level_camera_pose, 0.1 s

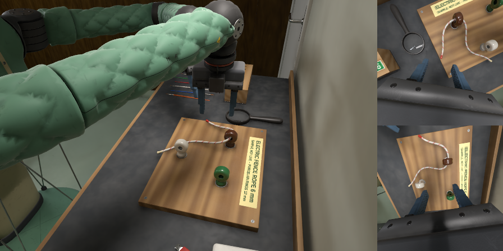R 63 372 568, 2 100 7, 98 0 -18, 60. L 44 429 760, 23 93 -30, -80 0 -60, 57. Camera 1371, -1 60 80, 100 2 0
R516593392502600507598500482060 L511607440523593470420500440057

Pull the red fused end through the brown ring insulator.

L511601440523593470420500439061
